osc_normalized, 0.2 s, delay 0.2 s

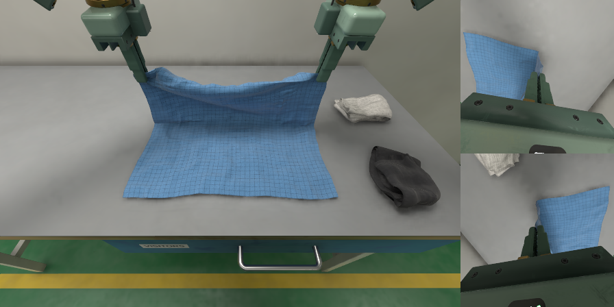R 635 -188 296, 8 2 -100, -100 1 -8, 4. L 637 180 295, 8 -1 -100, 100 -1 8, 3. Base. Head 0 50. Camera 267 0 484, 64 0 -77, 0 -100 0

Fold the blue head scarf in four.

[0.007, -0.003, 0.000, 0.000, 0.000, 0.000, 0.98, 0.007, -0.001, 0.002, 0.000, 0.000, 0.000, 1.00, 0.000, 0.000, 0.000, 0.000, 0.000]
